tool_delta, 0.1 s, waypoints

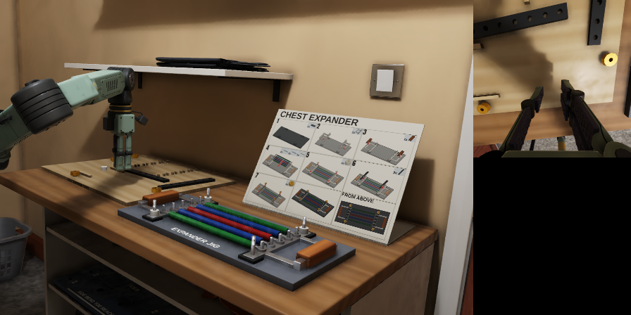R -333 271 1257, 0 100 0, 64 0 -77, 32. Base. Camera 354, 1 19 98, 100 -5 0

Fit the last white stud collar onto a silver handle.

R516424510500500494500 B500501500
